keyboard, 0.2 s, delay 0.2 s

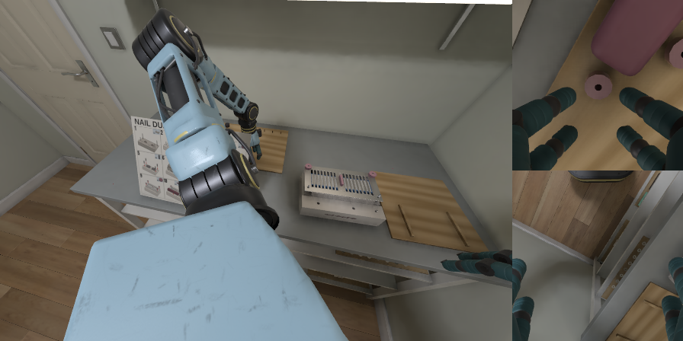R 348 303 8, 0 100 0, -30 0 95, 112, tips 19 -66 131, 19 66 131, -19 66 131, -19 -66 131. L -17 531 558, 8 100 4, -34 0 94, 34, tips 19 25 131, 19 -25 131, -19 -25 131, -19 25 131. Base. Head 72 49. Camera 577, 0 75 66, 100 0 0

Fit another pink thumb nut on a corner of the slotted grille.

L> f3
